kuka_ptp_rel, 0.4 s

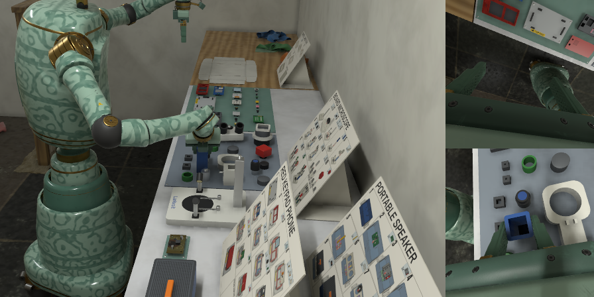R joints 47 56 -45 95 122 -85 -41, 484 -250 79, 3 61 -79, 100 -5 0, 38. L joints 74 72 -39 100 158 -161 95, 437 457 294, 0 0 -100, 0 -100 0, 110. Torso joints 285. Base. Camera 388 -1740 826, 10 89 -44, 99 -10 3

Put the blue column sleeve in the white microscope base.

R: PTP_REL {A1 -0.34, A2 0.08, A3 0.23, A4 -0.04, A5 0.02, A6 0.35, A7 -0.52}
R: GRIP(0.5)
